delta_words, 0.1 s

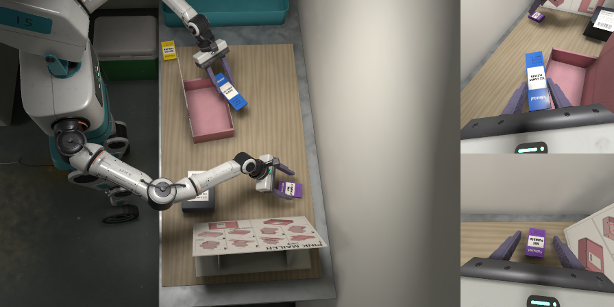R 284 1544 445, 70 71 -9, -13 0 -99, 86. L 37 1478 828, 38 79 -48, -78 0 -62, 54. Base. Camera 1616, 4 94 35, 100 -4 0

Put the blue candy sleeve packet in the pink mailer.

R right 0 L left 37 down 11 near 29 tipnear 1 cw 15 close 2 B500500500
